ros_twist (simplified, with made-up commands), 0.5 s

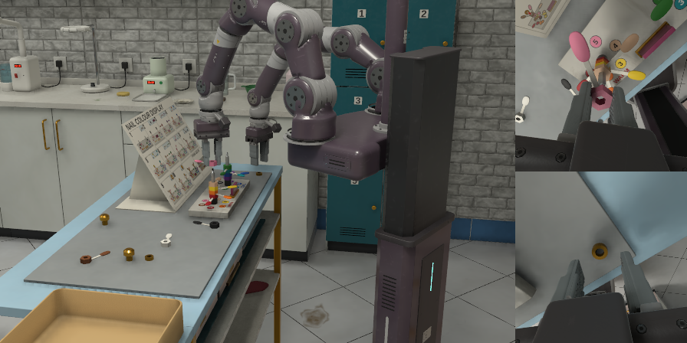R 539 -165 62, 1 0 -100, 7 -100 0, 44. L 418 180 164, 1 1 -100, -50 -86 -1, 23. Base. Camera -841 1406 698, 63 -71 -31, -75 -66 -1

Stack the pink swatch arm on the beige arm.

right_twist: {linear: {x: 0.000, y: 0.000, z: 0.000}, angular: {x: 0.00, y: 0.00, z: 0.00}}
right_gripper: {position: 0.044}
left_twist: {linear: {x: 0.000, y: -0.002, z: -0.021}, angular: {x: 0.00, y: 0.01, z: -0.02}}
left_gripper: {position: 0.018}
cmd_vel: {linear: {x: 0.000, y: 0.000}, angular: {z: 0.000}}
